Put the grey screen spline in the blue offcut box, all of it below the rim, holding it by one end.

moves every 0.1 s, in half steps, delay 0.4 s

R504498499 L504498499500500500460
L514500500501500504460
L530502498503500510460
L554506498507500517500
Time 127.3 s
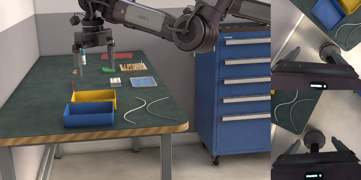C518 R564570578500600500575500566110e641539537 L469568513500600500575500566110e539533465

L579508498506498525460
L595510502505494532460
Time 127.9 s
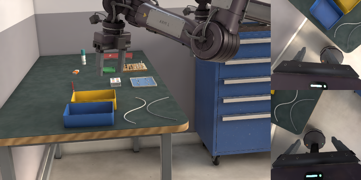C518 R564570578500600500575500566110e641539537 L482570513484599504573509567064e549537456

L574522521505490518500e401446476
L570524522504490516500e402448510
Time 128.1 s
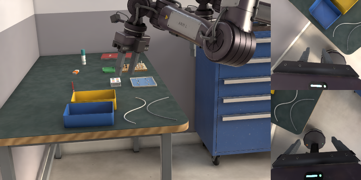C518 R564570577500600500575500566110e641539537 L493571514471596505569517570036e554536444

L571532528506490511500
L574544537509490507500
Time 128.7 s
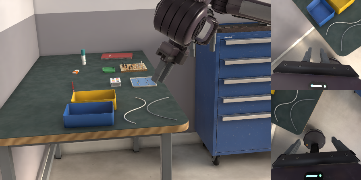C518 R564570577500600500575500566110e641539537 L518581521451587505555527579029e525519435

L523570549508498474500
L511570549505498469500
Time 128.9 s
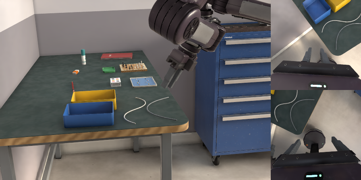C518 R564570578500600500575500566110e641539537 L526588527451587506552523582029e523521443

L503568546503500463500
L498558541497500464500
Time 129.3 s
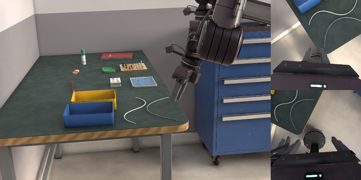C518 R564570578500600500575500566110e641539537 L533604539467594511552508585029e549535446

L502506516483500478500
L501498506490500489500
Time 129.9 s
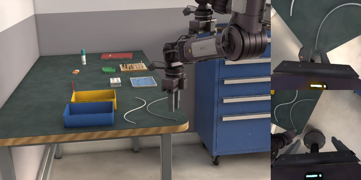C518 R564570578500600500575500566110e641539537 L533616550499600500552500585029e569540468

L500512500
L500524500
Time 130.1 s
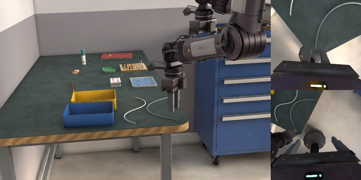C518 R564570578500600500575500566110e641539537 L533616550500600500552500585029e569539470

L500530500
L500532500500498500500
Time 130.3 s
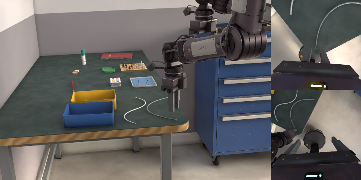C518 R564570577500600500575500566110e641539537 L533616550500600500552500585029e569539469

L502530498
L502524498
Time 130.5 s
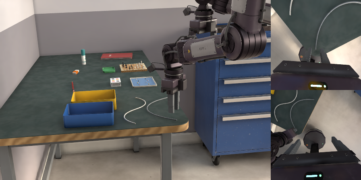C518 R564570578500600500575500566110e641539537 L533618550500600500552500585029e569539470

L502514498
hold
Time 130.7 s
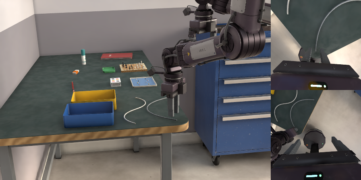C518 R564570578500600500575500566110e641539537 L533622550500600500552500585029e569539471

hold
L500500500500500500471
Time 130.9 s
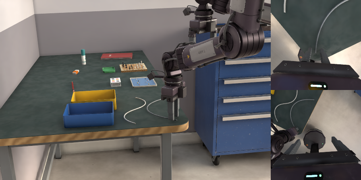C518 R564570578500600500575500566110e641539537 L533625550500600499551500586029e569539473

hold
hold
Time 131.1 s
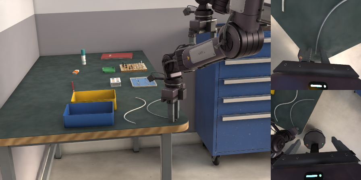C518 R564570578500600500575500566110e641539537 L533626550500600500551500586029e569539473

hold
hold
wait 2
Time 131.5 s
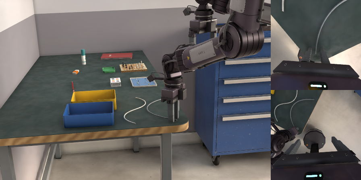C518 R564570578500600500575500566110e641539537 L533626550500600500551500586029e569539473

hold
hold
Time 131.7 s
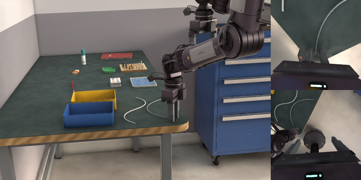C518 R564570578500600500575500566110e641539537 L533626550500600500551500586018e569539474

L501500496
hold
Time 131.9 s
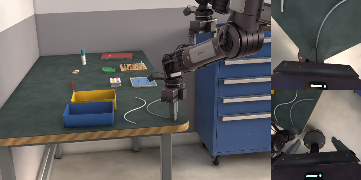C518 R564570578500600500575500566110e641539537 L533626550500600500551500586002e569539474

hold
L497492496
L493478493
L479454493
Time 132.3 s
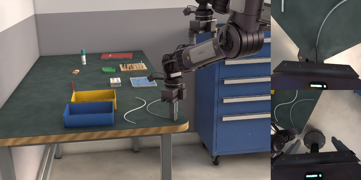C518 R564570578500600500575500566110e641539537 L533626550500600500551500586002e569539473

L464434489502500502500
L452420489507500505500
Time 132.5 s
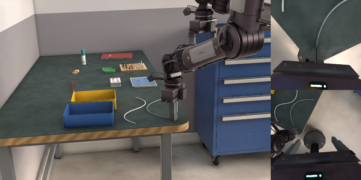C518 R564570578500600500575500566110e641539537 L533626550500600500551500586002e569539473

L446416490509500509500
L445416494514500512500
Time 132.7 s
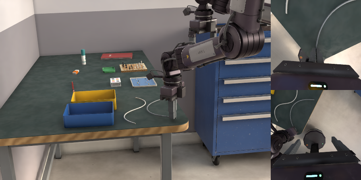C518 R564570578500600500575500566110e641539537 L532623549500600500551500586002e569539472

L447418500519502517500
L456420503521500521500
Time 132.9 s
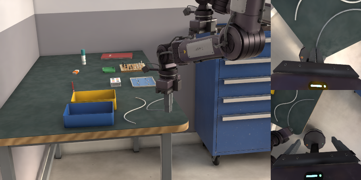C518 R564570578500600500575500566110e641539537 L527615548499600501551499586002e568539470

L465420507521500521500
L475418506521500521500
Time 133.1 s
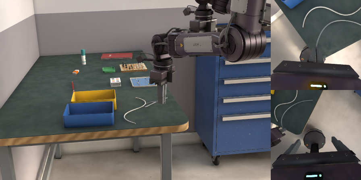C518 R564570578500600500575500566110e641539537 L520605547495600506551498586002e568540466

L484416504520500523500
L490412499520500523500
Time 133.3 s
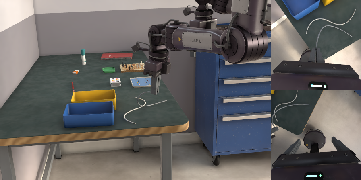C518 R564570578500600500575500566110e641539537 L514596547488598514552495585002e568540463

L489410494519500521500
L480410489517500522500
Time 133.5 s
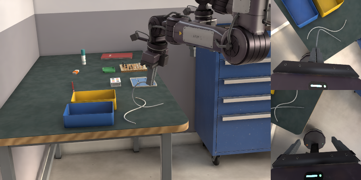C518 R564570578500600500575500566110e641539537 L511587548480596522553492585002e568540459

L469414484513500522500
L455420482509498521500
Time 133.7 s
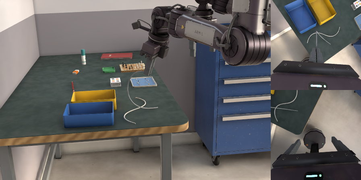C518 R564570578500600500575500566110e641539537 L509578549471591529553490584002e566540454

L443430482503496520500
L431444488498496516500
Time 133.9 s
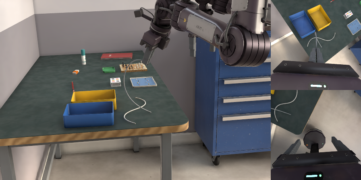C518 R564570578500600500575500566110e641539537 L507568548464586535554488583002e564539449

L428458494496496513500
L436472507495496507500
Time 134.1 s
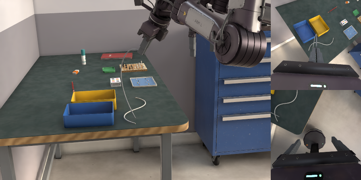C518 R564570578500600500575500566110e641539537 L503559546457581539555489583002e560537444

L446482518495498505500
L460492528
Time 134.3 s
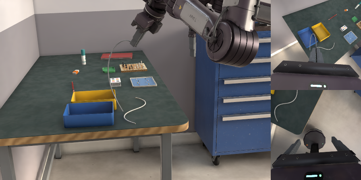C518 R564570578500600500575500566110e641539537 L496551544451578539554493584002e555536442

L471498535
L483500533
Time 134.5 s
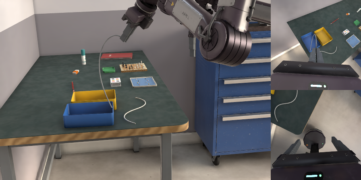C518 R564570578500600500575500566110e641539537 L488547544447577537553496585002e552536445

L489498524
L498498512
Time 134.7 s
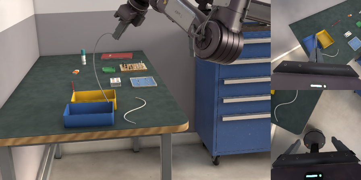C518 R564570578500600500575500566110e641539537 L482546546446577535553499585002e549536450

hold
hold
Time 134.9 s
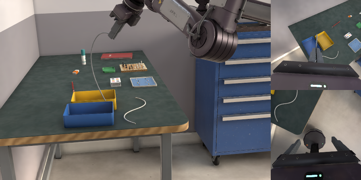C518 R564570578500600500575500566110e641539537 L479546551446577535553499585002e547536455

hold
hold
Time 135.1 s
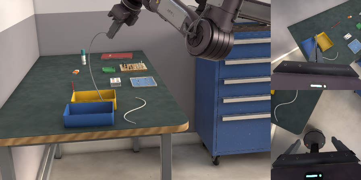C518 R564570578500600500575500566110e641539537 L477546553446577535553499585002e546536458

hold
L504498499
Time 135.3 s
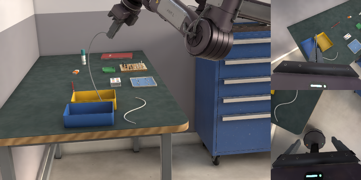C518 R564570578500600500575500566110e641539537 L478546553446577535553498585002e545536458

hold
hold
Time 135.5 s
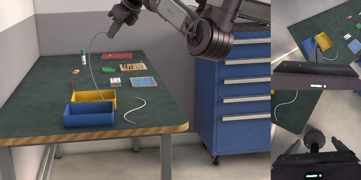C518 R564570577500600500575500566110e641539537 L478546553446577535553498585002e545536458

hold
L504500499
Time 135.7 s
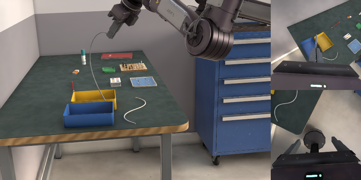C518 R564570578500600500575500566110e641539537 L478547553446577535553498585002e545536458

L504510499
L504524497500498498500
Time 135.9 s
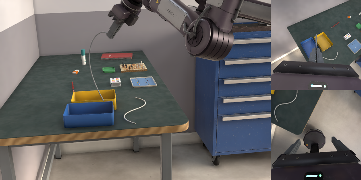C518 R564570578500600500575500566110e641539537 L478546553446577535553498585002e545536458

L504542497
L502556500500496498500
